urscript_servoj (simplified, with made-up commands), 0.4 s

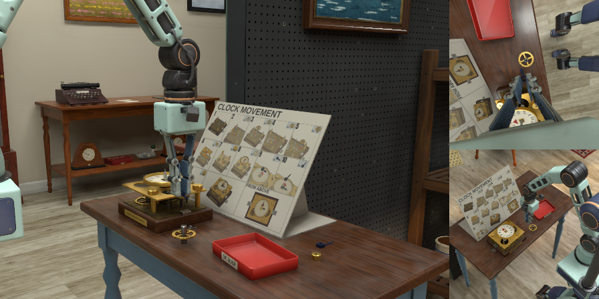R joints -8 25 -3 118 3 37 89, 450 41 119, 0 1 -100, -100 -8 0, 13. Torso joints 331. Base. Camera -32 -847 395, 55 81 -19, 83 -56 1
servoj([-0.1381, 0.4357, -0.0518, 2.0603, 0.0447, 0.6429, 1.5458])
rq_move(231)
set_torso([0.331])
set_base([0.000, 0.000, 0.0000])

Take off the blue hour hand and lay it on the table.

servoj([0.0586, 0.5161, -0.0319, 2.1369, 0.0347, 0.4861, 1.3731])
rq_move(239)
